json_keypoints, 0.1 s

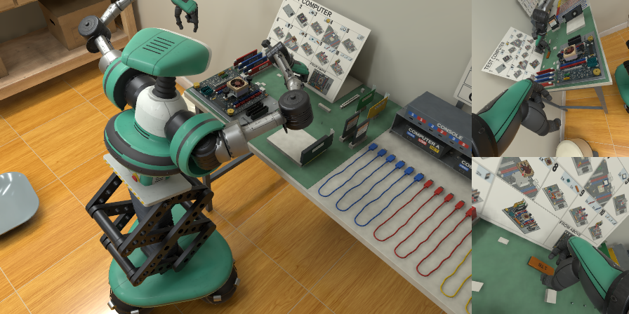R 651 -60 888, 1 0 -100, 98 -19 1, 22, tips 15 21 124, 15 72 125, 6 43 74, -10 40 66, -21 39 60. L 457 367 1024, -1 0 -100, -49 87 0, 28, tips 15 -17 124, 15 -77 126, 7 -43 74, -10 -40 66, -21 -39 59. Base. Camera -412 -952 1964, 43 51 -74, 76 -65 -1
{"right": {"points": [649.2, -59.3, 1008.4, 630.3, -55.7, 888.1, 671.4, -63.6, 888.7], "thumb": [14.8, 21.0, 124.4], "index": [14.8, 72.3, 125.5], "middle": [6.2, 43.5, 74.4], "ring": [-9.6, 40.3, 65.9], "little": [-21.3, 39.1, 59.5]}, "left": {"points": [457.8, 366.9, 1143.5, 445.3, 387.6, 1023.5, 469.1, 345.5, 1023.5], "thumb": [14.9, -16.8, 124.0], "index": [15.4, -76.8, 125.6], "middle": [6.7, -43.5, 74.2], "ring": [-10.0, -40.3, 65.8], "little": [-21.1, -38.9, 59.4]}, "base": [0.0, 0.0, 0.000]}

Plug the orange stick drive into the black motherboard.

{"right": {"points": [649.0, -58.4, 1002.9, 630.0, -54.7, 882.6, 671.3, -62.7, 883.2], "thumb": [14.9, 20.9, 124.5], "index": [14.4, 72.4, 124.9], "middle": [6.1, 43.5, 74.5], "ring": [-9.7, 39.7, 65.9], "little": [-21.1, 38.4, 59.3]}, "left": {"thumb": [15.0, -16.3, 124.0], "index": [15.4, -77.3, 125.6], "middle": [6.7, -43.5, 74.3], "ring": [-10.0, -40.2, 65.5], "little": [-21.6, -38.9, 59.0]}}
